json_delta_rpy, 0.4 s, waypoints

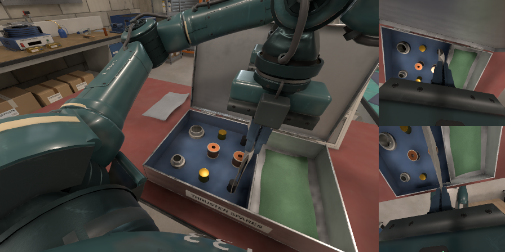R 310 103 214, 1 0 -100, 32 -95 0, 2. L 490 160 213, 11 5 -99, 31 -95 -2, 2. Base. Head 43 40. Camera 92 58 418, 56 52 -64, 68 -73 0

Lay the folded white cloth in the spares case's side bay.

{"right": {"position": {"x": -0.3, "y": 0.3, "z": 0.3}, "rotation": {"roll": -0.1, "pitch": 0.0, "yaw": 0.0}, "grip": 0.03}, "left": {"position": {"x": 0.0, "y": 0.6, "z": 0.1}, "rotation": {"roll": 0.0, "pitch": -0.1, "yaw": 0.0}, "grip": 0.03}, "base": {"forward": 14.9, "left": -40.1, "turn_left": 0.0}, "head": {"pan": -0.1, "tilt": 0.0}}
